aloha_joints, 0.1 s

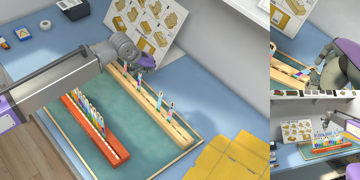R joints -12 98 251 -1 -65 4, 852 187 156, -7 2 -100, 99 15 -7, 2, tips 18 33 104, 19 63 105, 6 36 86, -8 32 78, -18 32 70. Torso joints 523. Base. Camera 464 -601 1101, 27 58 -77, 92 -38 4
[-0.210, 1.709, 0.251, -0.012, -1.129, 0.070, 0.02, 0.018, 0.033, 0.104, 0.019, 0.063, 0.105, 0.006, 0.036, 0.086, -0.008, 0.032, 0.078, -0.018, 0.032, 0.070, 0.523, 0.000, 0.000, 0.000]

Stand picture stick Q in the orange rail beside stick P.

[-0.208, 1.688, 0.250, -0.011, -1.107, 0.068, 0.00, 0.018, 0.036, 0.104, 0.019, 0.058, 0.104, 0.006, 0.037, 0.087, -0.008, 0.032, 0.077, -0.018, 0.032, 0.071, 0.523, 0.000, 0.000, 0.000]
